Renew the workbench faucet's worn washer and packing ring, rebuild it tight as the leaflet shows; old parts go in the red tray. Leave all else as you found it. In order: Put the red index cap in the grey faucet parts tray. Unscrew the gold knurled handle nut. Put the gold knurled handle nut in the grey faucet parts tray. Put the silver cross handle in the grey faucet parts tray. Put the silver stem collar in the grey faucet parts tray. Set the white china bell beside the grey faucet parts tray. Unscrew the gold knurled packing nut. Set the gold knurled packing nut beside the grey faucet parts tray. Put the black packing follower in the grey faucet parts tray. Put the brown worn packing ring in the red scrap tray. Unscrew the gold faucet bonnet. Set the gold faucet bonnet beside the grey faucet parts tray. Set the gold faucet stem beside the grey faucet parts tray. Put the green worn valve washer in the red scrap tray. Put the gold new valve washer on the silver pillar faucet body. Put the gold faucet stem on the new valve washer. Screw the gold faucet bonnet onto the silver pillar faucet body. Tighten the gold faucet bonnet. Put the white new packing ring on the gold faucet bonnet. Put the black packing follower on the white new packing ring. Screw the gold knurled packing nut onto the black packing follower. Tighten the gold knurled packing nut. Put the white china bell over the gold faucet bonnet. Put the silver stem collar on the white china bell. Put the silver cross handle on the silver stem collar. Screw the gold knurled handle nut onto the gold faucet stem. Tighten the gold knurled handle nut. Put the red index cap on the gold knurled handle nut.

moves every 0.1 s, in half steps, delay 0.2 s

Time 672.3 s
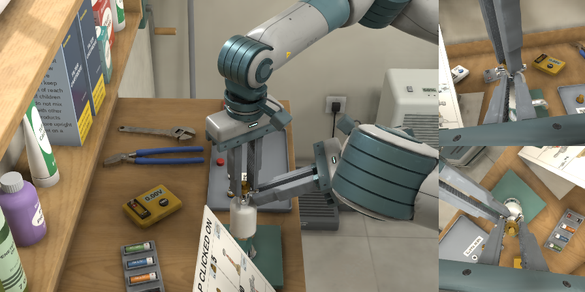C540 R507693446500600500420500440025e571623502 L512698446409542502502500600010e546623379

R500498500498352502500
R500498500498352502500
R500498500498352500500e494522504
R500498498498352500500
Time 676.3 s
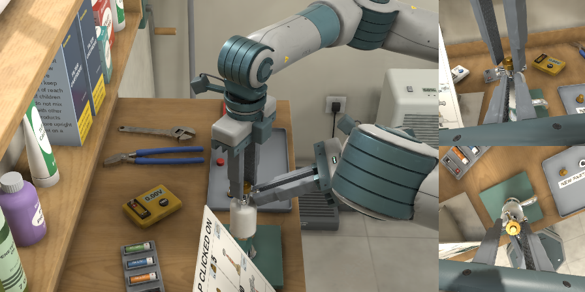C540 R506693446500600500567500574034e567636504 L512698446409542502502500600010e546623379

R504498500498650500500
R504498502498650500500
R502498502500648500500
R502498500500648500500
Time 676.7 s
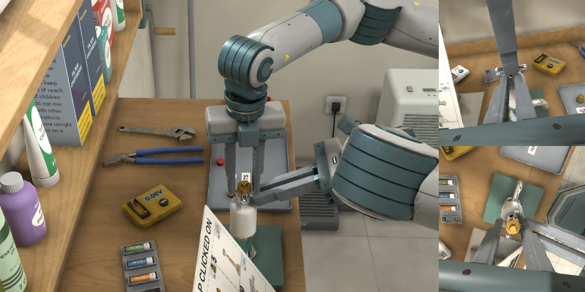C540 R506693446500600500600500502034e568633504 L512698446409542502502500600010e546623379

R502498498500648500500
R502498500500650500500
R504498500500650502500
R502498502500650502500e503480490
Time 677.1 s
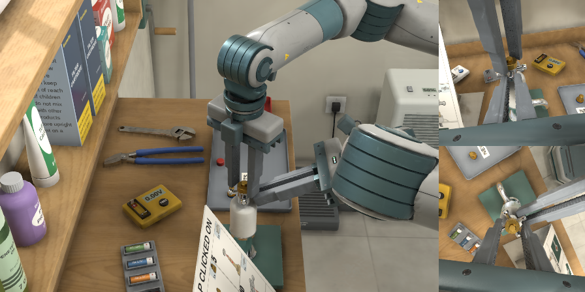C540 R506693446500600500570500428034e568631504 L512698446409542502502500600010e546623379

R504498502500648500500
R502498500500648500500
R504496500500648500500
R502498500500650500500
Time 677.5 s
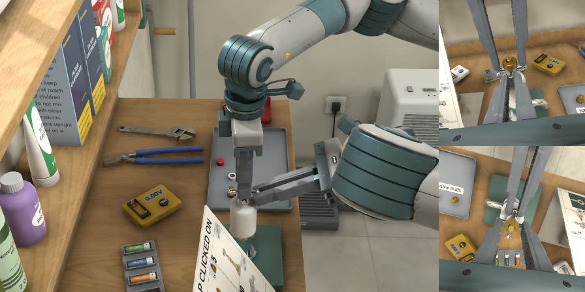C540 R506693446500600500495500400034e569628504 L512698446409542502502500600010e546623379

R502498500500650500500
R504498500500650500500
R504498500500648500500
R504498500500648500500e508474481
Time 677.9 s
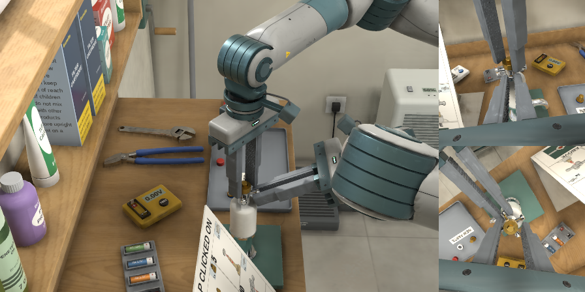C540 R506693446500600500424500436034e571624502 L512698446409542502502500600010e546623379

R502496500500648500500
R502498500500642500500
R502496500500604500500
R502498502500560500500
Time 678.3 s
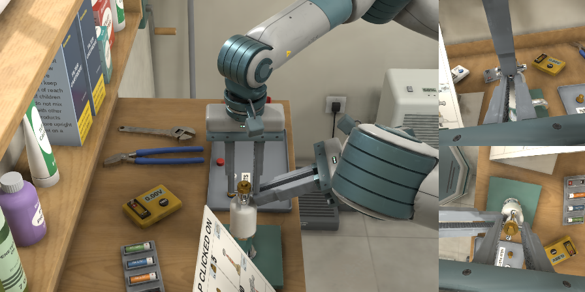C540 R506693446500600500401500511034e572620500 L512698446409542502502500600010e546623379

hold
R504498500500508500467
R504498500
hold
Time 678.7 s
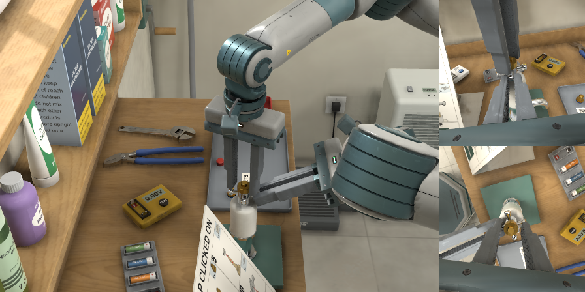C540 R506693446500600500411500545034e573617499 L512698446409542502502500600010e546623379

hold
R502498500500492500500
R502498500500454500500
R502498500500408500500
R502498502500374502500
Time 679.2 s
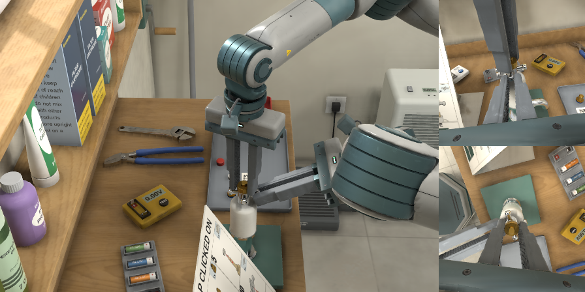C540 R506693446500600500411500545024e573617499 L512698446409542502502500600010e546623379

R502498502500358502500
R502498502500352502500
R502498502500350502500
R500498502500348500500
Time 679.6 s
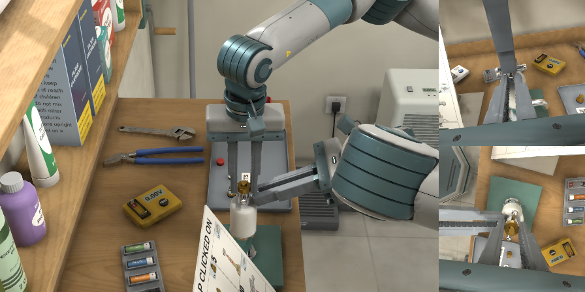C540 R507693446500600500401500489024e572620500 L512698446409542502502500600010e546623379

R500498500500348500500
R500498500498348500500
R500498500498348502500
R500498500498348502500
